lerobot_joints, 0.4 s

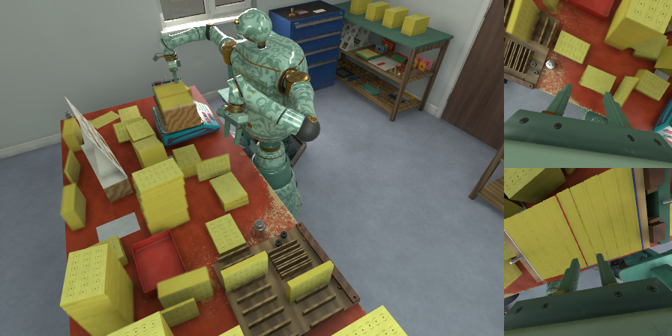R joints 86 107 -77 117 133 -113 69, 277 -520 332, 0 2 -100, -38 -93 -2, 32. L joints 91 57 -64 126 137 -132 116, 409 242 410, 25 0 -97, 0 -100 0, 58. Torso joints 388. Base. Camera 927 1085 1156, -43 -59 -68, -79 62 -4
{"right_j1.pos": 85.8, "right_j2.pos": 107.1, "right_j3.pos": -77.0, "right_j4.pos": 117.1, "right_j5.pos": 132.6, "right_j6.pos": -112.6, "right_j7.pos": 69.4, "right_grip.pos": 29, "left_j1.pos": 91.2, "left_j2.pos": 56.6, "left_j3.pos": -63.9, "left_j4.pos": 126.4, "left_j5.pos": 136.7, "left_j6.pos": -132.0, "left_j7.pos": 115.8, "left_grip.pos": 53, "t1.pos": 387.9, "forward.pos": 0.0, "left.pos": 0.0, "turn_left.pos": 0.0}

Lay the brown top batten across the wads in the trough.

{"right_j1.pos": 84.3, "right_j2.pos": 95.3, "right_j3.pos": -73.6, "right_j4.pos": 126.6, "right_j5.pos": 132.8, "right_j6.pos": -114.0, "right_j7.pos": 96.5, "right_grip.pos": 29, "left_j1.pos": 91.2, "left_j2.pos": 56.6, "left_j3.pos": -63.9, "left_j4.pos": 126.3, "left_j5.pos": 136.7, "left_j6.pos": -132.0, "left_j7.pos": 115.7, "left_grip.pos": 53, "t1.pos": 387.8, "forward.pos": 0.0, "left.pos": -0.1, "turn_left.pos": 0.0}
